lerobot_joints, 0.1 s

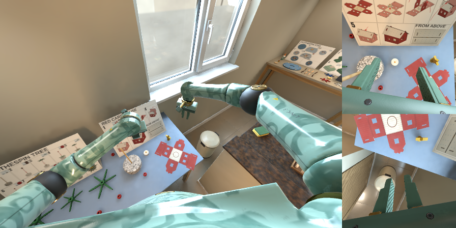R joints 76 18 -102 55 111 -81 -87, 541 -167 307, 0 0 -100, 52 85 0, 20. L joints 34 22 -55 101 55 -114 105, 457 129 316, 41 10 -91, 24 -97 0, 66. Torso joints 644. Base. Camera 90 -11 860, 66 -9 -75, -14 -99 0
{"right_j1.pos": 75.6, "right_j2.pos": 18.2, "right_j3.pos": -102.4, "right_j4.pos": 55.1, "right_j5.pos": 111.2, "right_j6.pos": -81.0, "right_j7.pos": -86.7, "right_grip.pos": 18, "left_j1.pos": 33.8, "left_j2.pos": 22.3, "left_j3.pos": -55.2, "left_j4.pos": 101.4, "left_j5.pos": 54.7, "left_j6.pos": -113.9, "left_j7.pos": 105.1, "left_grip.pos": 60, "t1.pos": 644.2, "forward.pos": 0.0, "left.pos": 0.0, "turn_left.pos": 0.0}

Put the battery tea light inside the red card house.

{"right_j1.pos": 73.8, "right_j2.pos": 18.8, "right_j3.pos": -97.5, "right_j4.pos": 55.9, "right_j5.pos": 108.4, "right_j6.pos": -84.3, "right_j7.pos": -85.2, "right_grip.pos": 18, "left_j1.pos": 31.8, "left_j2.pos": 20.9, "left_j3.pos": -51.9, "left_j4.pos": 102.2, "left_j5.pos": 53.9, "left_j6.pos": -116.2, "left_j7.pos": 103.6, "left_grip.pos": 60, "t1.pos": 622.8, "forward.pos": 0.2, "left.pos": 0.0, "turn_left.pos": 0.0}
